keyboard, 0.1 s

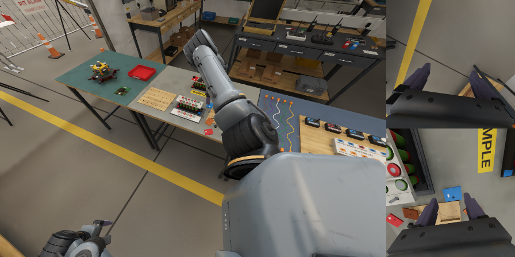R 121 653 710, 0 100 0, 38 0 93, 62. L -375 696 -71, 0 100 0, -8 0 -100, 94. Base. Head -85 55. Camera 716, 0 82 57, 100 0 0

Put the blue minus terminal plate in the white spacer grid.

R> d2 f7 w1
